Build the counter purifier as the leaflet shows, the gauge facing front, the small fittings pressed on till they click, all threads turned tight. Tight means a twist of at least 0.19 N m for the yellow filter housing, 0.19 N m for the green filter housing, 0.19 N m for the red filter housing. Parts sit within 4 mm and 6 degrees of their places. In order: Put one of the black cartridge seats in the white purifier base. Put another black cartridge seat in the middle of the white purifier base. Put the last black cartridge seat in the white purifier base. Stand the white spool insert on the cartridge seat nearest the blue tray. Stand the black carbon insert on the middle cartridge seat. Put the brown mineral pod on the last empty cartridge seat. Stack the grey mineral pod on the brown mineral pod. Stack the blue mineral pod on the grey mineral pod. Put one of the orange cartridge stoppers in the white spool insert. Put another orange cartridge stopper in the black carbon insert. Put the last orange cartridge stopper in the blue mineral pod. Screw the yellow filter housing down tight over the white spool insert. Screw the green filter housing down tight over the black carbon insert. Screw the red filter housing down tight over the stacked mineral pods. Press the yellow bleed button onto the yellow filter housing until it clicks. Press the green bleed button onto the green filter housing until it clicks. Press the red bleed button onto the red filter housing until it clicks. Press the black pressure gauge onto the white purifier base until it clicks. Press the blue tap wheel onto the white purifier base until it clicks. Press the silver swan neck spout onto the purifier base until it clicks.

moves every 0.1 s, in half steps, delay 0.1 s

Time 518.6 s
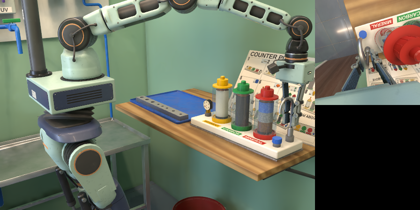C518 R601594500500600500444500583020e519501521

R500464500
R500438500e492476495
R500416500e489472493
R498398498
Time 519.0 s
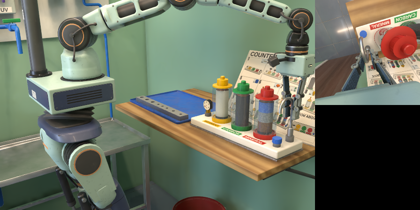C518 R601587501500600500443500582020e518498521

R492394497
R475400490
R459406483500502502540
R436422475
